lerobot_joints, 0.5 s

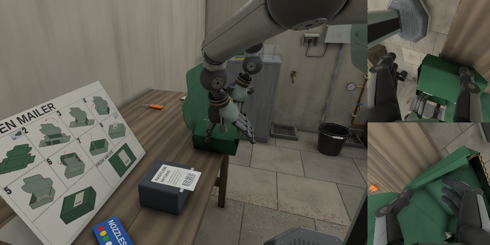R joints 93 20 -115 109 -67 -29 31, 528 -81 75, 40 -3 -92, -76 55 -35, 58, tips 0 -42 144, 23 35 146, 0 34 146, -23 34 146. L joints 95 43 -115 102 -58 19 -23, 470 158 90, -19 -32 -93, 97 8 -23, 126, tips 0 76 145, 23 -74 147, 0 -74 147, -23 -74 147. Torso joints 824. Base. Camera 384 833 460, 31 -85 -43, -94 -34 -1
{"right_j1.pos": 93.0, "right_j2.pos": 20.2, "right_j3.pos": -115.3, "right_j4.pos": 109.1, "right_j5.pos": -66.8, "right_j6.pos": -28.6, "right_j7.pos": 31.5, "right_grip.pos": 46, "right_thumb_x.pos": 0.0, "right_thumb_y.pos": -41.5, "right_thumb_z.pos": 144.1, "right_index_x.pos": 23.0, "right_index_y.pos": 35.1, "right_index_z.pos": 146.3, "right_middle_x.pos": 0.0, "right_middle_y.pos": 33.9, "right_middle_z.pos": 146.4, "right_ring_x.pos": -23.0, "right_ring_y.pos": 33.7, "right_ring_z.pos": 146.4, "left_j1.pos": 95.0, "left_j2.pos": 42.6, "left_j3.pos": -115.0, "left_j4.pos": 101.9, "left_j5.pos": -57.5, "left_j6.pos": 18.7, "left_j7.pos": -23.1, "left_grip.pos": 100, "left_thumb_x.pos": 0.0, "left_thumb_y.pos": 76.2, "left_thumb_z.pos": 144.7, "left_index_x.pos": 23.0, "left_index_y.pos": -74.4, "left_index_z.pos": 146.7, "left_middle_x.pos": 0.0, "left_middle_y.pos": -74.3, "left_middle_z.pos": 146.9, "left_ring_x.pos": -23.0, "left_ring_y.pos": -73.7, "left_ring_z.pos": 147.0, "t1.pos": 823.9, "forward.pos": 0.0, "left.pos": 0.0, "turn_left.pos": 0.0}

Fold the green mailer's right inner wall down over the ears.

{"right_j1.pos": 92.5, "right_j2.pos": 20.8, "right_j3.pos": -115.3, "right_j4.pos": 108.3, "right_j5.pos": -65.6, "right_j6.pos": -27.4, "right_j7.pos": 29.6, "right_grip.pos": 34, "right_thumb_x.pos": 0.0, "right_thumb_y.pos": -33.6, "right_thumb_z.pos": 144.1, "right_index_x.pos": 23.0, "right_index_y.pos": 34.1, "right_index_z.pos": 145.9, "right_middle_x.pos": 0.0, "right_middle_y.pos": 34.4, "right_middle_z.pos": 146.1, "right_ring_x.pos": -23.0, "right_ring_y.pos": 34.0, "right_ring_z.pos": 146.5, "left_j1.pos": 98.3, "left_j2.pos": 30.2, "left_j3.pos": -115.0, "left_j4.pos": 100.9, "left_j5.pos": -64.1, "left_j6.pos": 16.3, "left_j7.pos": -11.3, "left_grip.pos": 100, "left_thumb_x.pos": 0.0, "left_thumb_y.pos": 76.3, "left_thumb_z.pos": 145.2, "left_index_x.pos": 23.0, "left_index_y.pos": -74.1, "left_index_z.pos": 146.1, "left_middle_x.pos": 0.0, "left_middle_y.pos": -74.2, "left_middle_z.pos": 147.0, "left_ring_x.pos": -23.0, "left_ring_y.pos": -73.5, "left_ring_z.pos": 146.8, "t1.pos": 822.2, "forward.pos": 0.0, "left.pos": 0.0, "turn_left.pos": 0.0}
